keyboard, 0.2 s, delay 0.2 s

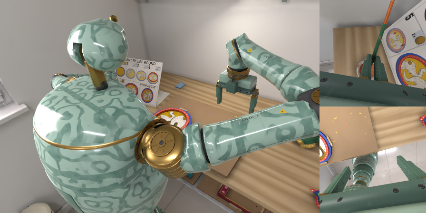R 213 451 589, 0 100 0, 73 0 -68, 110. L -434 680 1202, -31 76 57, 87 -1 49, 8. Base. Camera 1597, -8 58 81, 99 13 0

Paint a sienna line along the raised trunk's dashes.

L> a1 f15 w1 x7
